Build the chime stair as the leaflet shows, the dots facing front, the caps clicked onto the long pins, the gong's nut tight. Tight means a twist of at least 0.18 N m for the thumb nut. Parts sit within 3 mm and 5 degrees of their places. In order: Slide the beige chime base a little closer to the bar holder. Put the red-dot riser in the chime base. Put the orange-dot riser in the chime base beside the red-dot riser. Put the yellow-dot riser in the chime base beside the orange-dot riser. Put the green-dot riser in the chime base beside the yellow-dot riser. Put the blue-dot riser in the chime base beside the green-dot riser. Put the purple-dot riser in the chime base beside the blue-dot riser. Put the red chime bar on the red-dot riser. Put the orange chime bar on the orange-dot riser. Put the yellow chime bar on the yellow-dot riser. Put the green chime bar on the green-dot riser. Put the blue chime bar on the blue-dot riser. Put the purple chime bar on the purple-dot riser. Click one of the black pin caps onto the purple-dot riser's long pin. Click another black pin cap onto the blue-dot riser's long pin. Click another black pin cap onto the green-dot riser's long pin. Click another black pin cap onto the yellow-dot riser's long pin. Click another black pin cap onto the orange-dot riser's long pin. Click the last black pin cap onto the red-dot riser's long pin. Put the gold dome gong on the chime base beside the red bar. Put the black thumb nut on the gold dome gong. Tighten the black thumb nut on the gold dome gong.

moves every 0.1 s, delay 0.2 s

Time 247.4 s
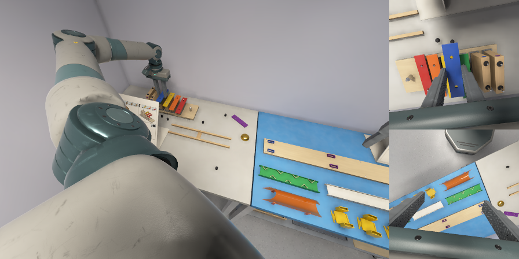C552 R605573282500600500438500578128e639515205 L447659443501600499405501532032e410560373 E551552

L486507515e516512507
L494505506e510509504
Le507504503
hold
hold
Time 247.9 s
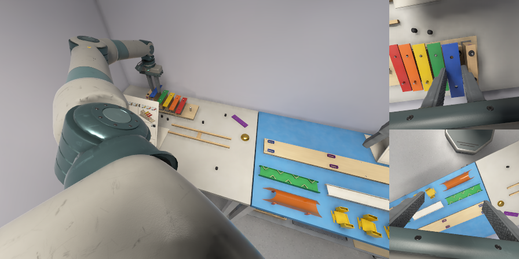C552 R605573282500600500438500578128e639515204 L438661452500600500405500531032e415564375 E551552

hold
hold
hold
L500500498
L500501498
L500503498
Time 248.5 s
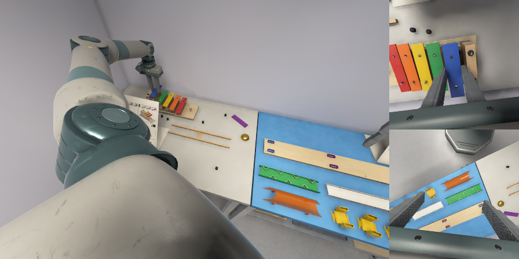C552 R605573282500600500438500578128e639515205 L438662453500600500405500531032e415564376 E551552

L500505498
L500506498
L500506498
L500507498
L500507498
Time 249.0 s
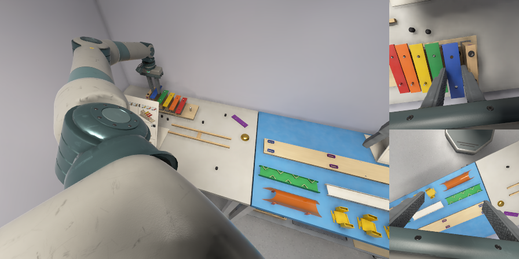C552 R605573282500600500438500578128e639515205 L438664453500600500405500531032e416565376 E551552

L500508498
L500498499
hold
hold
hold
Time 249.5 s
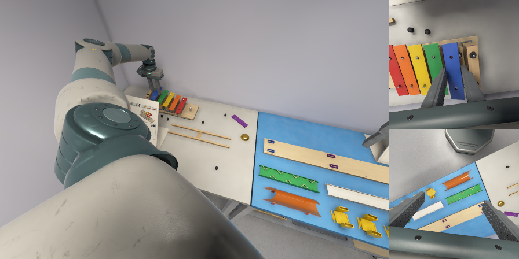C552 R605573282500600500438500578128e639515205 L438666452500600500405500531032e416565376 E551552

hold
L500498498
hold
L500494498
L500488498
L500486498
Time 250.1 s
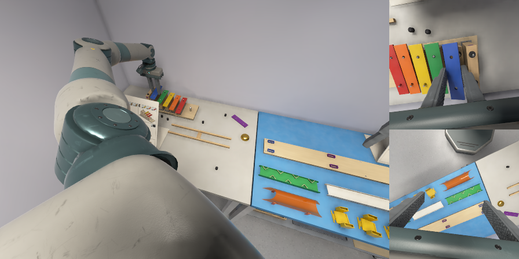C552 R605573282500600500438500578128e639515204 L438665452500600500405500531032e416565376 E551552

hold
hold
hold
hold
L500498499
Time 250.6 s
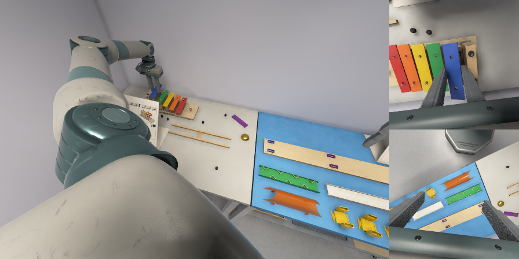C552 R605573282500600500438500578128e639515205 L438662452500600500405500531032e415564375 E551552

hold
hold
hold
L500497498
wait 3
L500498498499499500500
L500498498498499500500
L500498498497499500500
L500498498497500501500
hold
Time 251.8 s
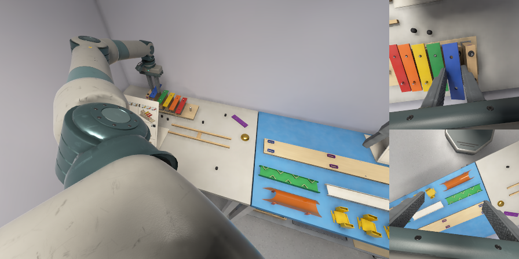C552 R605573282500600500438500578128e639515205 L438661452500600499405500530032e416564376 E551552

hold
hold
hold
hold
L500499499
L500500499
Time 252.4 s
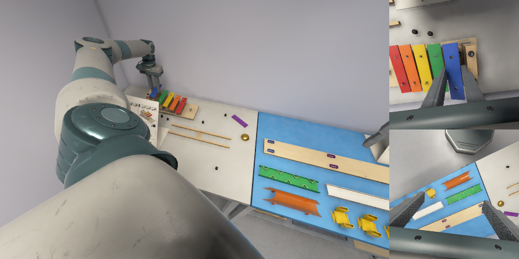C552 R605573282500600500438500578128e639515205 L438661452499600496405500530032e417565376 E551552

L500502499
L500503498
L500505498
L500505498
L500506498
L500506498
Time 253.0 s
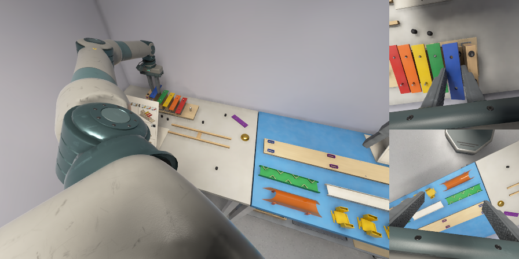C552 R605573282500600500438500578128e639515205 L438663452499600496405500530032e418566377 E551552

L500506498
L500506499
L500505499
L499504499
L499502498
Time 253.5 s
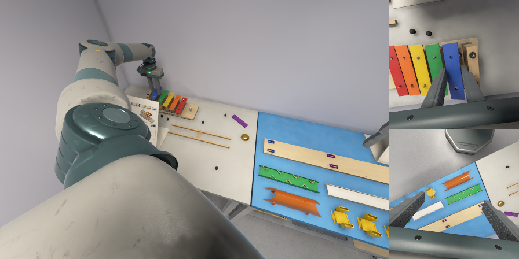C552 R605573282500600500438500578128e639515205 L438666452499600496405500530032e419568377 E551552

hold
L500500498500500500490
L500500498500500500514
L500500498500500500510
L500498499
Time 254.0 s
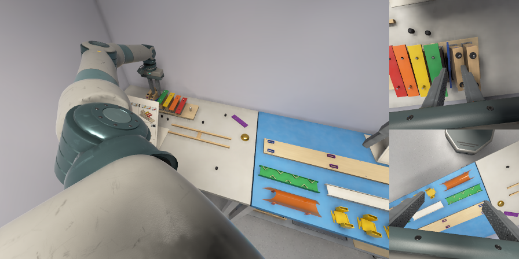C552 R605573282500600500438500578128e639515205 L438667452499600497405500530021e419568377 E551552

hold
L500498499
hold
hold
hold
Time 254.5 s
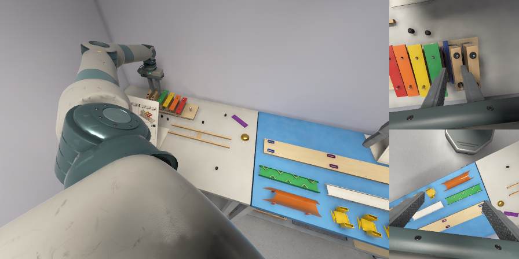C552 R605573282500600500438500578128e639515205 L438667452499600497405500530031e420568377 E551552

L500498498
hold
hold
hold
L500486498
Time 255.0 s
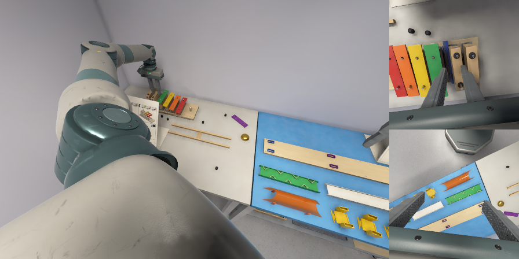C552 R605573282500600500438500578128e639515205 L438667452499600497405500530031e420568377 E551552

L500473498500497500500
L500465498501488500500
L501466497501476500500
L501474497501462501500
L502483497501451501540
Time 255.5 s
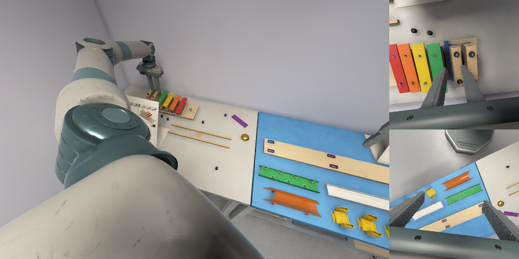C552 R605573282500600500438500578128e639515204 L438660452499600497403500524031e416564376 E551552

L503492496501445501540
L502498496502442501540
L502501496502441501540
L502503495502441500539
L502506496502443500500
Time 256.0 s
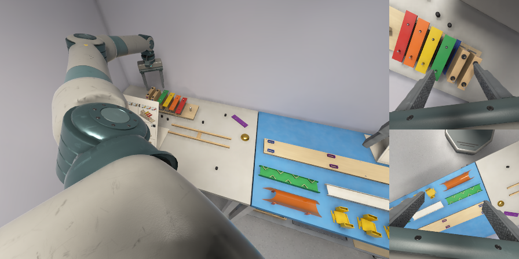C552 R605573282500600500438500578128e639515205 L439655451499600498410499457103e413561375 E551552

L502509496501448500500
L501515497501459500500
L501519497501471500500
L501518498
L500514498
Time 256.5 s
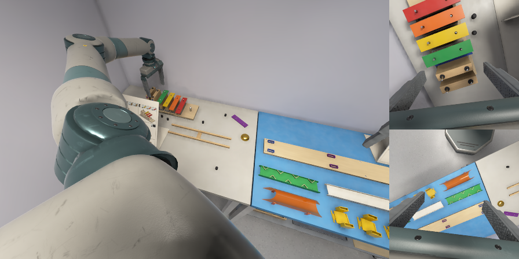C552 R605573282500600500438500578128e639515205 L440659450499600500460499408127e413563375 E551552

L500507498500497499500
hold
hold
hold
hold
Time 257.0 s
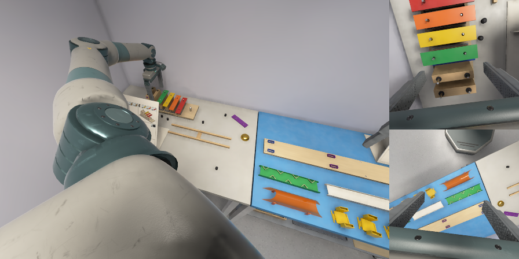C552 R605573282500600500438500578128e639515205 L440664450500600500470500405127e414564375 E551552

L500508499
L500517499501501500500e510508505
L500528499
L500533499
L500532499
L499527498
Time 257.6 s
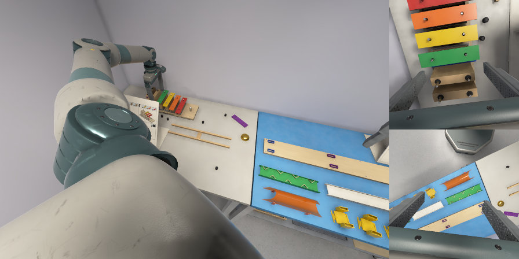C552 R605573282500600500438500578128e639515205 L440670450500600500469500405127e417567376 E551552

L499517498
hold
L500502498
hold
hold
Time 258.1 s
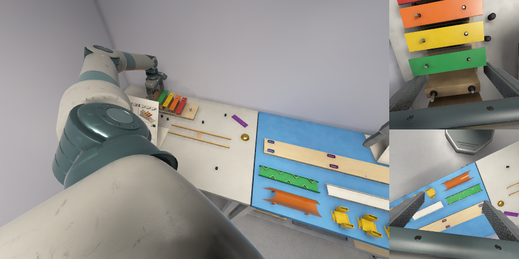C552 R605573282500600500438500578128e639515204 L440679450500600500469500405127e420571376 E551552

hold
L500499499
L500501499
L500503499499500500500
L500505498
L500506498
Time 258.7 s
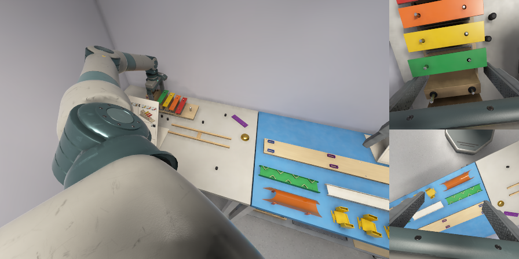C552 R605573282500600500438500578128e639515205 L440680450500600500469500405127e420572377 E551552

L500506499
L501506499
L500506499
L500506498
L500506498
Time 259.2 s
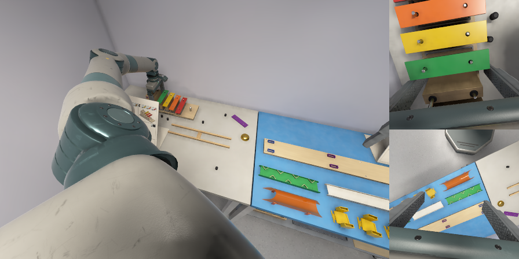C552 R605573282500600500438500578128e639515205 L440683450500600499469500405127e423575377 E551552

L500506498
L500505499
L500503499
hold
hold
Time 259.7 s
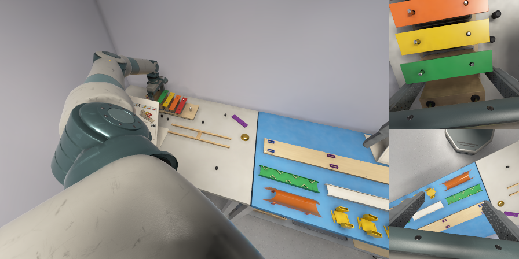C552 R605573282500600500438500578128e639515205 L440686450500600499469499405127e424577377 E551552

L500498498500500500492
hold
hold
hold
L500498499501499500495
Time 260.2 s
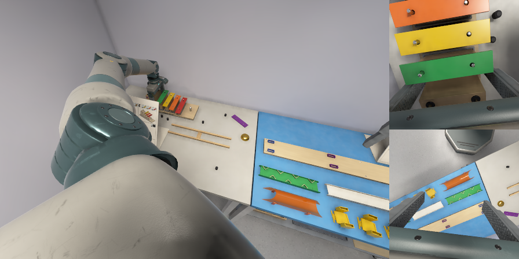C552 R605573282500600500438500578128e639515205 L440686450500600499469499405124e424577377 E551552

L500498499501500500504
hold
L499499498500500500500
hold
hold
hold
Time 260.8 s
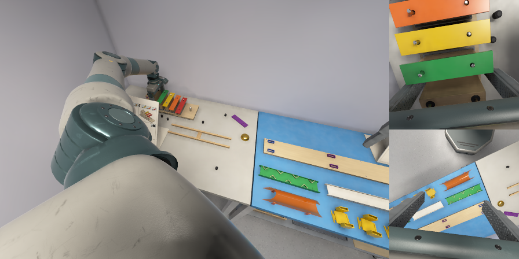C552 R605573282500600500438500578128e639515205 L440686450500600500469500405124e424577377 E551552

hold
L500496499
L500493499
L499488499
L499484499
L499479499
L499475499
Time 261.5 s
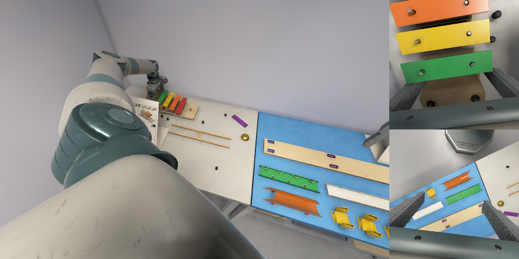C552 R605573282500600500438500578128e639515204 L440684450500600500469500405124e423575377 E551552

L498471499
L498468499
L497465499
L497462498
L497459498
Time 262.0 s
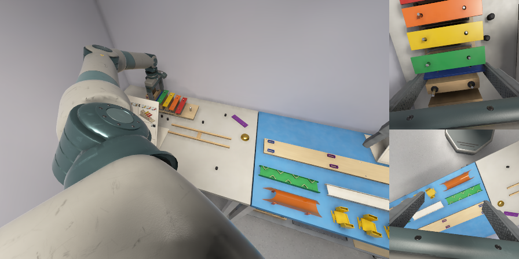C552 R605573282500600500438500578128e639515205 L439674451500600500469500405124e418569376 E551552

L499457498
L506454496
L517454491
L535459482
L552467472
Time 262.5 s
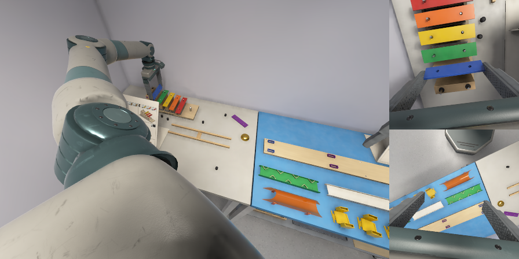C552 R605573282500600500438500578128e639515205 L440658450500600500469500405124e412561374 E551552

L565478463
L570486458
L571494453
L570500450
L569504448e517509509
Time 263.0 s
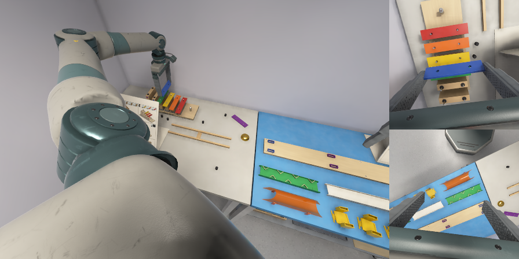C552 R605573282500600500438500578128e639515205 L461648439499600500469500405124e410558374 E551552

L569507447499500498500e520510510
L568510446498500496500
L568513444497500493500
L566516442496500489500
L566518441495500485500
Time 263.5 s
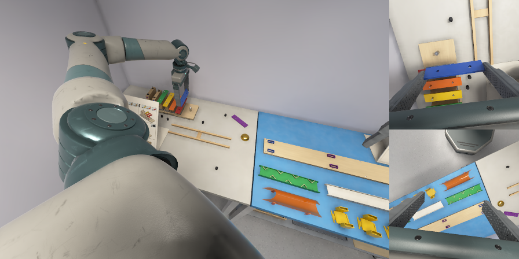C552 R605573282500600500438500578128e639515205 L489651418502600500470500405124e417562377 E551552

L564521441494500481500
L563526440493500478500
L559533441493500476500e507519500
L555540443492500475500e507523499
L544548452493500477500e510528498
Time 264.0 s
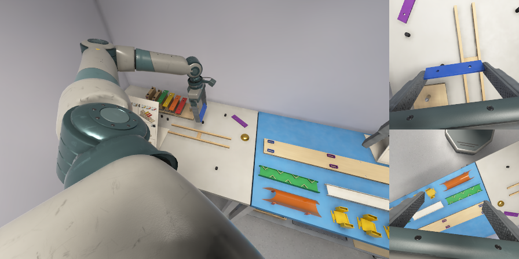C552 R605573282500600500438500578128e639515205 L514660395523597493470500405124e421569378 E551552

L532554462495500482500e512533497
L519552475497500488500e513531497
L509545486
L503532493
L501520497
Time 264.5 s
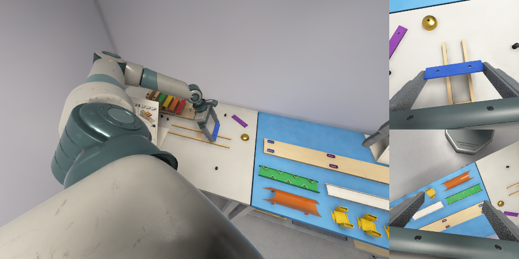C552 R605573283500600500438500578128e639515205 L530679379546587485469500405124e425580377 E551552

L500511498
hold
hold
hold
hold
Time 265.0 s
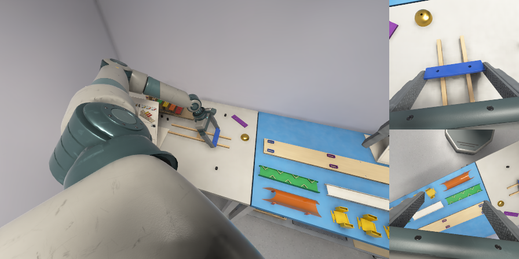C552 R605573282500600500438500578128e639515205 L530687378548587485469500405124e427583377 E551552

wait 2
L500499499
L500502499
L500504499
L499504499
L499503499
hold
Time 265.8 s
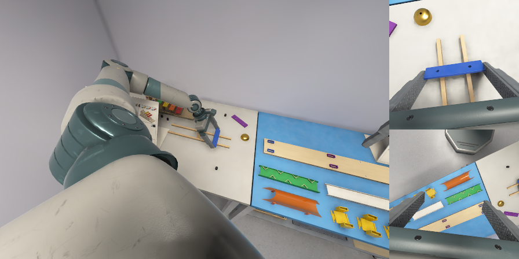C552 R605573283500600500438500578128e639515205 L530688378548587485469500405124e427584377 E551552

hold
hold
hold
L500499499500500500514
hold
hold
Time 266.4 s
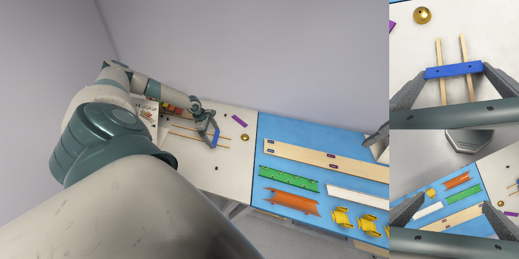C552 R605573283500600500438500578128e639515205 L530689378548587485469500405126e427584376 E551552

hold
hold
hold
L497492500
L491481503
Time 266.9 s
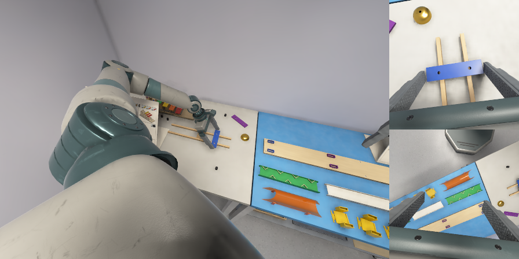C552 R605573283500600500438500578128e639515205 L530689378548587484469500405128e427584376 E551552

L483464510501500501500
L475449520501500502500
L468440531502500505500
L463439541502500508500
L458444548503500512500
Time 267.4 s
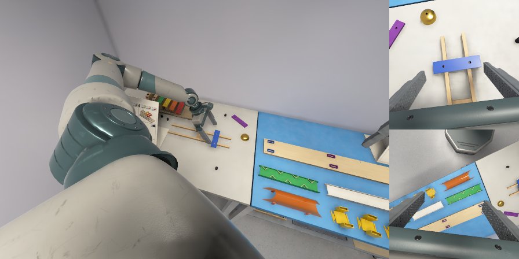C552 R605573282500600500438500578128e639515205 L523675384546588486470501405128e420574376 E551552

L453451554504500514500
L448458558505500515500
L442465559505500515500
L438471559504500515500
L434476558504500514500
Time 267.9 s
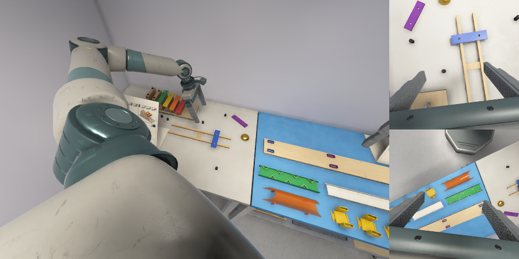C552 R605573283500600500438500578128e639515205 L505656406530595491469500405128e413563375 E551552

L432481557504500513500
L430486555504500511500
L428490553503500509500
L427494550502500506500
L425499547502500504500
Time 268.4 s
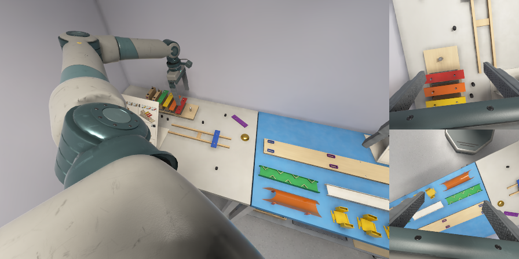C552 R605573282500600500438500578128e639515205 L478649429514599495469500405128e411559374 E551552

L424503544
L425508540
L427515536
L437522528e515513508
L452527519e517515508
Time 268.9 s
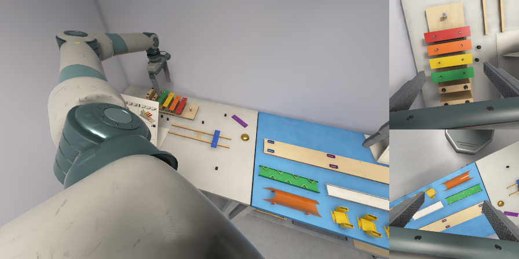C552 R605573282500600500438500578128e639515205 L449651447511599496469500405128e411560374 E551552

L469524512e515515506
L483519505
L492512501
hold
L499502499
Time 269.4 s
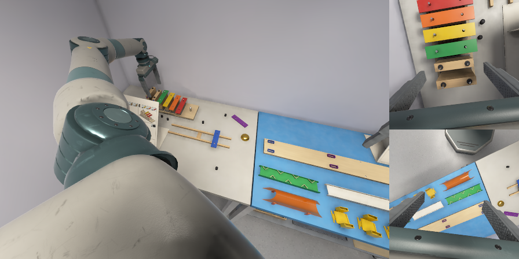C552 R605573282500600500438500578128e639515204 L436660453511599496469500405128e415564375 E551552

hold
hold
hold
hold
L502488497
L506479494500502500500
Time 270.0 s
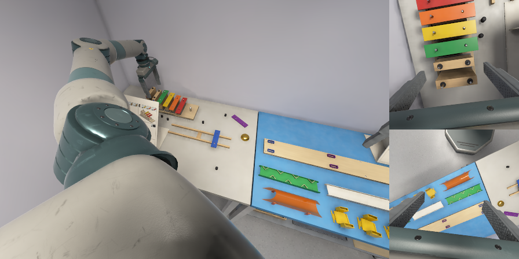C552 R605573282500600500438500578128e639515205 L436661453511599497469500405128e415565375 E551552

L516476486501507500500
L529482476502514501500
L542492465503520501500
L551501458503524501460
L556508454502526501460
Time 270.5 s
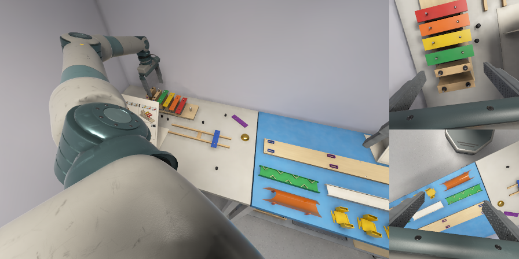C552 R605573282500600500438500578128e639515205 L443655447509600498458502409128e410559373 E551552

L559512453502527501460
L559514453502528500463
L559514452502528500500
L559514452502528500500
L559514452502528501500
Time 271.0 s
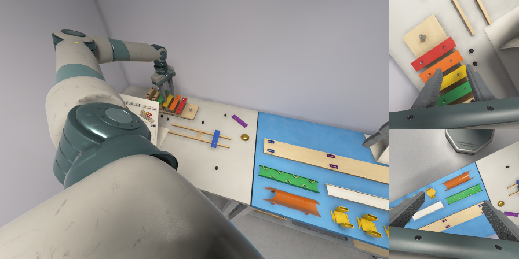C552 R605573282500600500438500578128e639515205 L466660429507600498428504431052e408559372 E551552

L558514452502527501500
L559514452502527501500e526519512
L559514453501527501500
L559514453501528501500
L559514453501528501500
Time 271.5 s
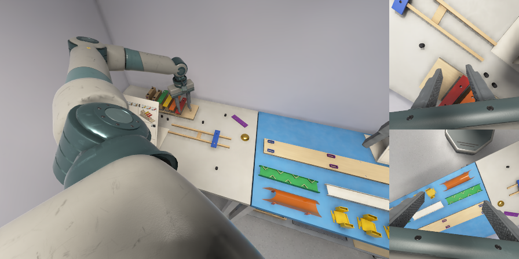C552 R605573282500600500438500578128e639515205 L489666411504600499407504463052e416565376 E551552

L558514452502528501500
L558514453502528502500
L558515453501527502500
L556516455501526502500e552529509
L553518458501524501500
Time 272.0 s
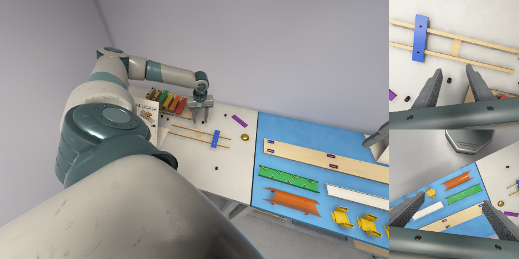C552 R605573282500600500438500578128e639515205 L512672392502600500400502501052e432577380 E551552

L543519465501520501500
L532518473500516501500
L520515482500510500500
L511511489500506500500
L505507494
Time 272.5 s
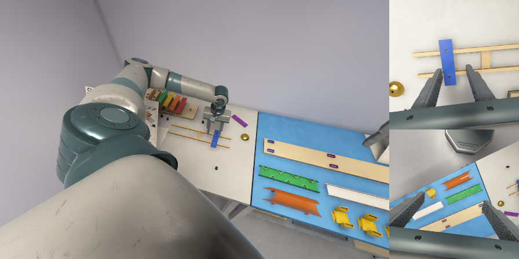C552 R604573282500600500438500578128e639515205 L529680379500600500404500528052e447586382 E551552

hold
hold
hold
hold
hold
hold
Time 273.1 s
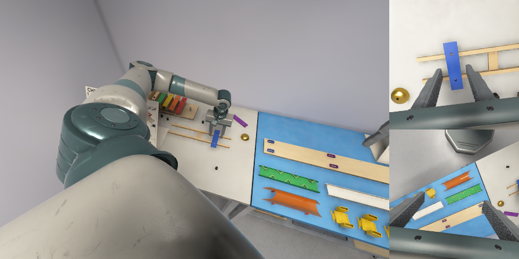C552 R605573283500600500438500578128e639515205 L530682378500600500405500530052e449587381 E551552

L499499500
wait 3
L500505498
L500511498500499500500
L501517498
L500519498
L500516498
